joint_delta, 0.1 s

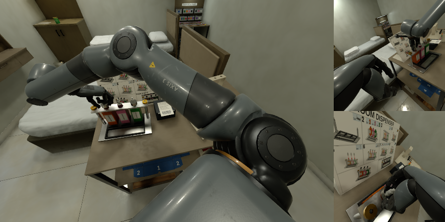R joints 111 16 -112 62 110 -100 152, 630 -43 170, 1 -1 -100, -10 -100 1, 34, tips 16 23 124, 26 74 125, 6 72 125, -14 43 57. L joints 62 74 -33 69 121 -86 -28, 617 356 304, -16 -30 -94, -68 72 -12, 12, tips 17 -26 124, 25 -67 125, 6 -44 75, -13 -40 66. Torso joints 612. Base. Head -38 48. Camera 113 -48 565, 53 -41 -74, -62 -79 0

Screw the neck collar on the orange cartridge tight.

R540595484700388626377508t500495500i500501500m500503500r500497507 L501500500500499500501500t501500500i500501500m500500500r500500500 B500500500
